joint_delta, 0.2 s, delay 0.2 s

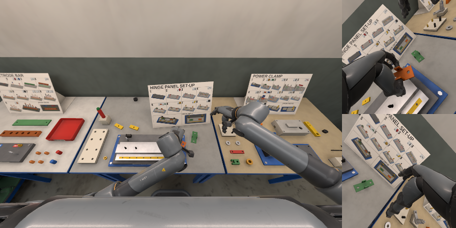R joints -4 65 -19 132 36 -59 34, 481 -264 190, 0 -1 -100, 97 26 -1, 96, tips 17 -13 122, 29 106 123, 6 107 125, -18 107 121. L joints 3 16 -60 120 -16 -81 45, 388 -39 133, 0 0 -100, -95 30 0, 18, tips 17 -23 107, 26 -69 109, 6 -45 64, -13 -42 57. Torso joints 817. Base. Head 0 52. Camera 125 1 715, 61 0 -79, 0 -100 0

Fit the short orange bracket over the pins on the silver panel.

Rt500500500i500500500m500500500r500500500 L435496538509402449609485t501493498i500508497m500500500r500501500 B500500500
